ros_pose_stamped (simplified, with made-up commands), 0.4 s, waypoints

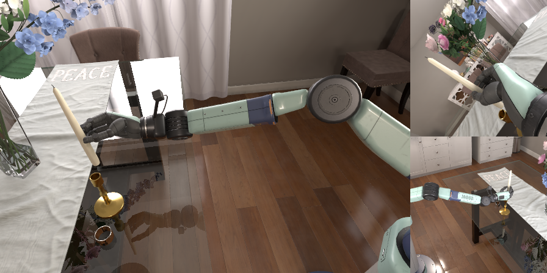R 834 353 266, 13 99 3, 99 -13 5, 14, tips 16 33 124, 21 62 126, 4 62 125, -12 64 122, -27 75 109. Camera 318 535 667, 45 -59 -67, -80 -60 -2
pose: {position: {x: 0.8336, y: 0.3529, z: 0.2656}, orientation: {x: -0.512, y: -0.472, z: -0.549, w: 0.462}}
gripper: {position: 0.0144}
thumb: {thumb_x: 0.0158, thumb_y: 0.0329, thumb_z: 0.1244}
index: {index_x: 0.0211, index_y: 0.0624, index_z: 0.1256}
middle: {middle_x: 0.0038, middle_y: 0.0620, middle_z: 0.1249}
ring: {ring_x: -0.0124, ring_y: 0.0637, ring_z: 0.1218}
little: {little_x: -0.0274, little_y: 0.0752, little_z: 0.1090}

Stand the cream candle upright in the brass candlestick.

pose: {position: {x: 0.8198, y: 0.3694, z: 0.2458}, orientation: {x: -0.496, y: -0.466, z: -0.564, w: 0.468}}
gripper: {position: 0.0009}
thumb: {thumb_x: 0.0158, thumb_y: 0.0386, thumb_z: 0.1234}
index: {index_x: 0.0210, index_y: 0.0590, index_z: 0.1247}
middle: {middle_x: 0.0040, middle_y: 0.0586, middle_z: 0.1235}
ring: {ring_x: -0.0124, ring_y: 0.0636, ring_z: 0.1219}
little: {little_x: -0.0273, little_y: 0.0753, little_z: 0.1089}
